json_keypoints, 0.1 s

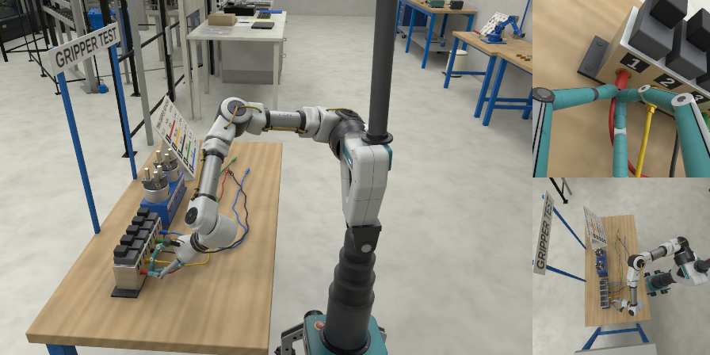R 666 109 61, 74 -20 -65, -21 -98 7, 1, tips 0 -11 197, -1 0 196, -7 2 200. Base. Camera 386 1064 917, -6 -87 -49, -100 6 1
{"arm": {"points": [577.3, 132.9, 138.9, 667.6, 118.9, 60.5, 663.4, 98.7, 61.9], "thumb": [0.0, -11.2, 197.3], "index": [-1.3, 0.1, 196.1], "middle": [-7.4, 2.5, 200.0]}, "base": [0.0, 0.0, 0.000]}

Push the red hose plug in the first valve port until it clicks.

{"arm": {"points": [569.8, 134.2, 134.8, 661.4, 122.9, 56.8, 655.1, 95.0, 58.8], "thumb": [0.0, -2.7, 195.1], "index": [-12.7, -7.7, 191.1], "middle": [13.2, -7.6, 191.0]}, "base": [0.2, -0.1, 0.000]}
